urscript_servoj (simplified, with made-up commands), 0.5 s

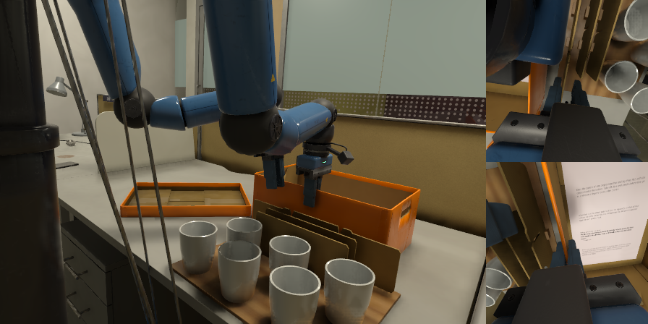R joints -9 8 90 0 -99 -81, 484 -151 128, 0 0 -100, 100 0 0, 8. L joints -36 11 93 10 -97 -53, 422 -78 169, -1 -21 -98, -100 2 0, 21. Torso joints 781. Base. Camera -203 -524 387, 73 65 -21, 68 -74 5
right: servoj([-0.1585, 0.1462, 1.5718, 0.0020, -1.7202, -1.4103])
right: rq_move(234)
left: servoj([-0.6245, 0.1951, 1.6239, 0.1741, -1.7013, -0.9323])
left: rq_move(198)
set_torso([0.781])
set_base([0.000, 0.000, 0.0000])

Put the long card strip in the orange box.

right: servoj([-0.1576, 0.1462, 1.5721, 0.0026, -1.7207, -1.4106])
right: rq_move(147)
left: servoj([-0.6241, 0.1956, 1.6215, 0.1789, -1.6975, -0.9389])
set_base([0.000, 0.000, -0.0001])
